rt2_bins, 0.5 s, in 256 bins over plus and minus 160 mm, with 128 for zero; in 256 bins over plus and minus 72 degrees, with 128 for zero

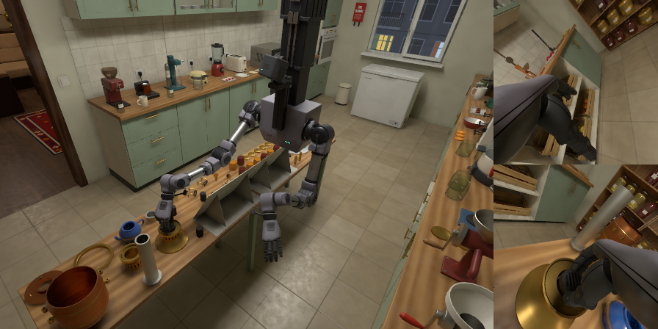R 729 -191 110, 1 2 -100, 86 51 2, 43, tips 15 17 124, 23 74 126, 5 74 126, -12 43 56, -28 40 51. L 540 286 137, 4 25 -97, -83 -53 -17, 96, tips 15 12 123, 26 -105 124, 5 -106 125, -16 -106 122, -40 -102 103. Base. Camera 1229 675 1117, -66 -51 -55, -63 77 4

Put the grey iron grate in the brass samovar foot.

0 129 128 124 128 128 128 181 128 128 128 128 128 128 128 128 128 128 128 128 128 128 128 128 128 128 128 128 128 0 128 128 128 128 128 128 128 128 128 128 128 128 128 128 128 128 128 128
